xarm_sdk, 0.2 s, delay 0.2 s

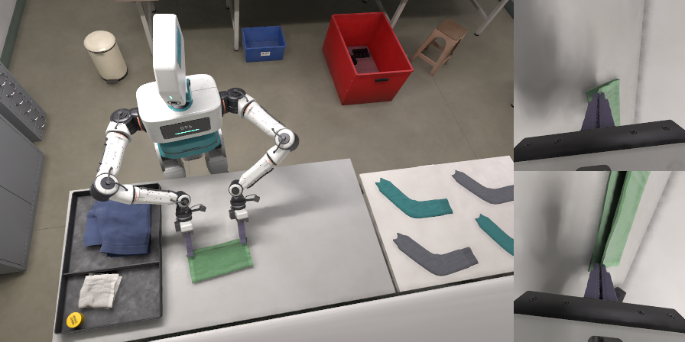R 582 -114 32, 73 -10 -68, 68 7 73, 3. L 593 127 32, 73 -8 -68, 69 4 72, 3. Base. Camera 918 -2 1429, -41 19 -89, 29 95 7
right.set_servo_cartesian([582.4, -113.8, 31.9, 132.9, 6.9, 88.8])
right.set_gripper_position(18)
left.set_servo_cartesian([593.3, 127.3, 31.7, 133.3, 4.9, 88.6])
left.set_gripper_position(18)
base.move(0.0, 0.0, 0.0)

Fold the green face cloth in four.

right.set_servo_cartesian([582.6, -114.6, 32.5, 132.3, 7.2, 88.7])
right.set_gripper_position(118)
left.set_servo_cartesian([593.6, 127.2, 33.1, 132.7, 5.1, 89.0])
left.set_gripper_position(118)
